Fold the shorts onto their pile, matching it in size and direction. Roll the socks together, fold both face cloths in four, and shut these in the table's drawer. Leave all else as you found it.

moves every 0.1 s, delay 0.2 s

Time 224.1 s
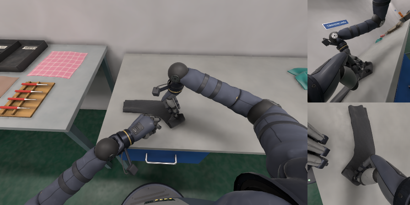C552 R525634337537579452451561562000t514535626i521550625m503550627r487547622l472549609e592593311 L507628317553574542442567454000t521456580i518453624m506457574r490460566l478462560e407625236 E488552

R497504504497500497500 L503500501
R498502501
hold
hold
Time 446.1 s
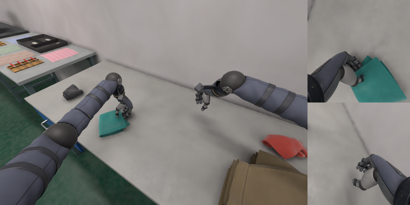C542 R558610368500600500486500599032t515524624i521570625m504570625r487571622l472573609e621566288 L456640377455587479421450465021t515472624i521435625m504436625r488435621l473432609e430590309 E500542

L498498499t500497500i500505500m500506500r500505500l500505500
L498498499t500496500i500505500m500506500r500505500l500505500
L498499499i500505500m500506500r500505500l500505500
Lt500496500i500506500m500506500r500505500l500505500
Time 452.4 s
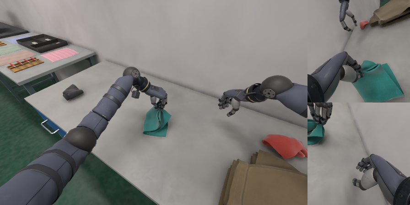C542 R583609358500600500473500596032t515524624i521570625m504570625r487571622l472573609e634563267 L510620372510599500401510497000t515464625i519448626m505450627r487453622l472451609e444594308 E500542

R481498491506490498500e502496496
R476498489508488498500
R474498488508487498500
R474499489508487498500
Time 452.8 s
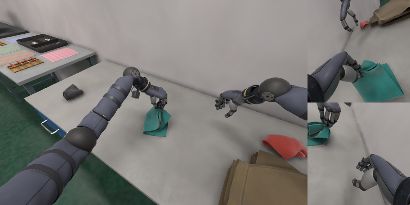C542 R578608356502600505464496593035t515522624i521572625m504572625r487573622l472574609e634562266 L510620372510599500401510497000t515464625i519448626m505450627r487453622l472451609e444594308 E500542

R474500490508487498500
R473500490508487498500
R472499491508487498500
R473500492508487498500
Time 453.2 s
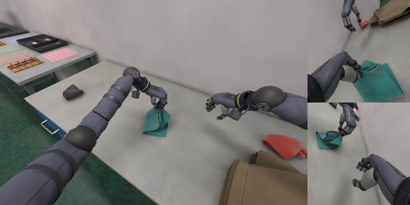C542 R567608351503598518446486583035t515522624i521572625m504572625r487573622l472574609e635563265 L510620372510599500401510497000t515464625i519448626m505450627r487453622l472451609e444594308 E500542

R473501493508487497500
R473500494508487497500
R472500494508487497500
R472501494507488496500
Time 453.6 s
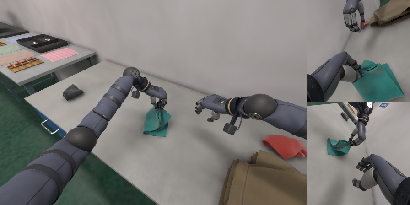C542 R555608348502595531430479568035t515522624i521572625m504572625r487573622l472574609e633565267 L510620372510599500401510497000t515464625i519448626m505450627r487453622l472451609e444594308 E500542

R470502493507488494500
R469502494508488493500
R469503494508489493500e488505520
R468504494508489493500e487505521
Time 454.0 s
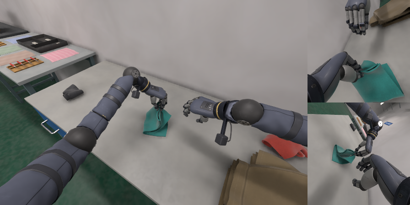C542 R544608346501591541418477553035t515522624i521572625m504572625r487573622l472574609e630568273 L510620372510599500401510497000t515464625i519448626m505450627r487453622l472451609e444594308 E500542

R468505495508489493500
R469506496508489493500
R470506498508488493500
R471507500508488493500
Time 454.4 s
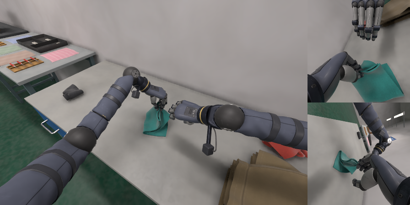C542 R528609344503584554407482533035t515522624i521572625m504572625r487573622l472574609e624571283 L510620372510599500401510497000t515464625i519448626m505450627r487453622l472451609e444594308 E500542

R473509503508489493500
R476510506507489493500
R480514512506491494500
R485517517505493496500
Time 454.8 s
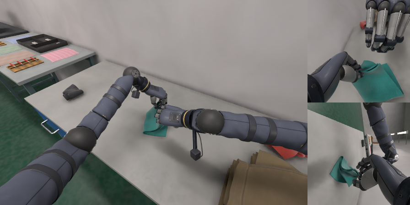C542 R515612345501577564401490514035t515522624i521572625m504572625r487573622l472574609e615574292 L510620372510599500401510497000t515464625i519448626m505450627r487453622l472451609e444594308 E500542

R491517515503496497500
R496512511502498498500
R498506506
hold
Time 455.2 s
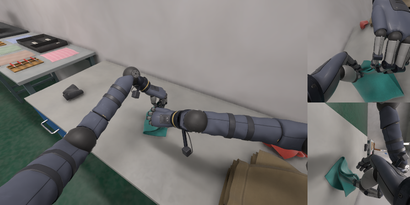C542 R508619351500572569400497503036t515522624i521572625m504572625r487573622l472574609e608576297 L510620372510599500401510497000t515464625i519448626m505450627r487453622l472451609e444594308 E500542

hold
hold
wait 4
R500501501
R500503503501500500500
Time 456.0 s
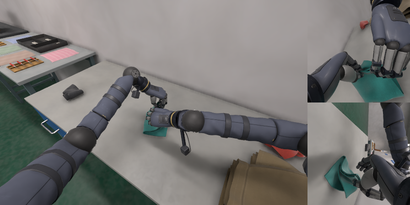C542 R507621353500571570400498502036t515522624i521572625m504572625r487573622l472574609e608577298 L510620372510599500401510497000t515464625i519448626m505450627r487453622l472451609e444594308 E500542

R500505505
R500506507
R500507507
R500507507
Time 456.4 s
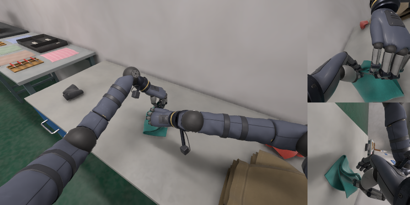C542 R508622354500571571400498502036t515522624i521572625m504572625r487573622l472574609e607578298 L510620372510599500401510497000t515464625i519448626m505450627r487453622l472451609e444594308 E500542

R500505505
R500503503
hold
hold
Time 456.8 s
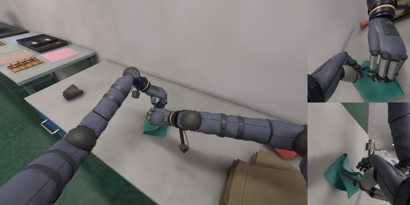C542 R508625357500571571400498502036t515522624i521572625m504572625r487573622l472574609e606579298 L510620372510599500401510497000t515464625i519448626m505450627r487453622l472451609e444594308 E500542

R500500500
hold
Rt500504501i500495500m500495500r500496500l500495500
Rr500495500
R499500500t500505500i500495500m500495500r500495500l500495500
Rt500506500i500495500m500494500r500495500l500495500
R500500500t500506500i500495500m500495500r500495500l500495500
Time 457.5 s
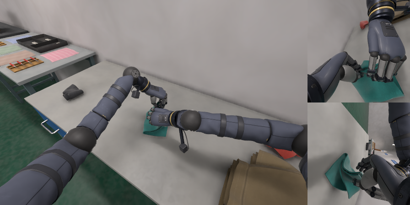C542 R508625358500571571400498502031t515523625i521570626m504570626r487571622l472572609e606579298 L510620372510599500401510497000t515464625i519448626m505450627r487453622l472451609e444594308 E500542

Rt500505500i500494500m500494500r500495500l500495500
Rt500505500i500494500m500494500r500495500l500495500
R500500500t500505500i500494500m500494500r500495500l500495500
Rt500505500i500494500m500494500r500495500l500495500
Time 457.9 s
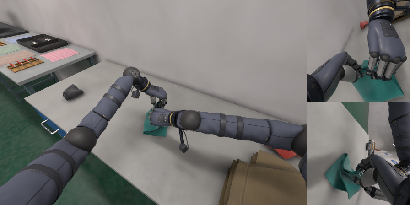C542 R507625358500571571400498502017t515531625i521563626m504562626r487563622l472565609e606579298 L510620372510599500401510497000t515464625i519448626m505450627r487453622l472451609e444594308 E500542

Rt500506500i500494500m500494500r500495500l501495500
Rt500506500i500494500m500494500r500495500l501495500
Rt500507499i500493499m500494499r500495500l500495500
Rt500506499i500491498m500493499r500495500l500495500
